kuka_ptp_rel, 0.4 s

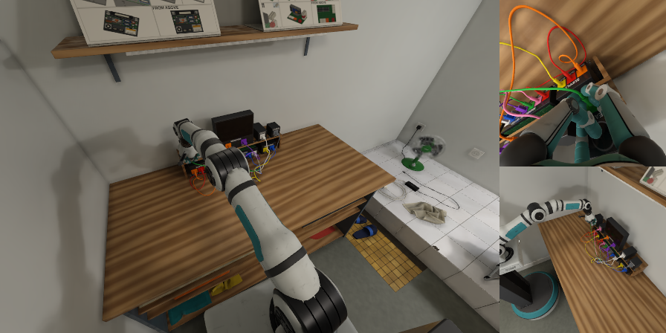R joints -9 63 44 -3 55 9, 861 121 154, 31 1 -95, 95 3 31, 26, tips 0 28 100, 10 -4 147, 12 13 146, -12 13 147, -9 -4 147. Torso joints 683. Base. Camera 20 154 835, 67 -30 -68, -41 -91 0

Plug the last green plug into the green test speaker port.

PTP_REL {A1 -0.01, A2 -0.06, A3 0.14, A4 -0.02, A5 -0.12, A6 0.02}
GRIP(8.3)
SET_index({index_x -5.6, index_y 3.5, index_z -2.4})
SET_middle({middle_x -5.6, middle_y -0.5, middle_z -0.3})
SET_ring({ring_x 5.5, ring_y -1.0, ring_z -1.3})
SET_little({little_x 5.0, little_y 3.9, little_z -1.6})
SET_base({forward 0.3, left 0.1, turn_left -0.02})
